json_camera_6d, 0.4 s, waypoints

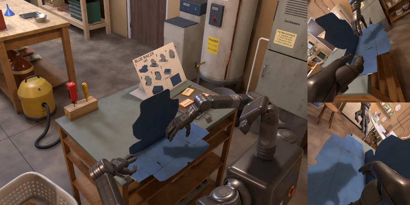R 133 180 1456, -12 79 60, -91 15 -39, 90, tips 15 -3 124, 21 101 125, 4 102 125, -12 102 122, -28 102 103. L -130 332 1232, 6 72 69, -39 65 -65, 45, tips 53 -88 72, 27 -143 98, 4 -153 102, -9 -33 67, -23 -33 62. Base. Camera 1874, 2 -83 -55
{"right": {"position": [0.133, 0.180, 1.456], "rotation": [0.399, 0.588, -0.703, -0.909, 0.154, -0.388], "gripper": 0.090, "thumb": [0.015, -0.003, 0.124], "index": [0.021, 0.101, 0.125], "middle": [0.004, 0.102, 0.125], "ring": [-0.012, 0.102, 0.122], "little": [-0.028, 0.102, 0.103]}, "left": {"position": [-0.130, 0.332, 1.232], "rotation": [0.918, 0.233, -0.320, -0.392, 0.649, -0.652], "gripper": 0.045, "thumb": [0.053, -0.088, 0.072], "index": [0.027, -0.143, 0.098], "middle": [0.004, -0.153, 0.102], "ring": [-0.009, -0.033, 0.067], "little": [-0.023, -0.033, 0.062]}, "base": [0.000, 0.000, 0.000]}

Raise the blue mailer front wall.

{"right": {"position": [0.116, 0.179, 1.464], "rotation": [0.471, 0.572, -0.671, -0.878, 0.231, -0.419], "gripper": 0.081, "thumb": [0.015, -0.003, 0.124], "index": [0.021, 0.097, 0.125], "middle": [0.004, 0.097, 0.125], "ring": [-0.012, 0.096, 0.122], "little": [-0.028, 0.098, 0.106]}, "left": {"position": [-0.061, 0.399, 1.191], "rotation": [0.912, 0.235, -0.337, -0.403, 0.671, -0.622], "gripper": 0.045, "thumb": [0.053, -0.088, 0.072], "index": [0.027, -0.146, 0.094], "middle": [0.004, -0.154, 0.101], "ring": [-0.009, -0.033, 0.067], "little": [-0.022, -0.033, 0.062]}, "base": [0.000, 0.000, 0.000]}
